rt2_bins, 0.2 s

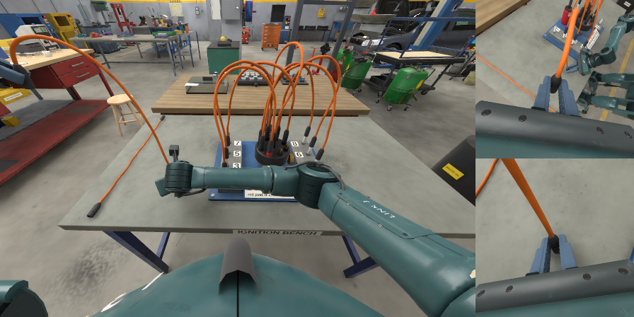R 453 208 28, 52 37 -77, 55 -84 -3, 16. L 467 453 366, 29 -68 -68, -92 -40 2, 15. Base. Head 0 43. Camera 112 0 462, 73 0 -68, 0 -100 0

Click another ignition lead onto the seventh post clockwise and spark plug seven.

0 117 118 147 129 125 128 255 129 116 123 127 126 128 255 128 128 128 128 128
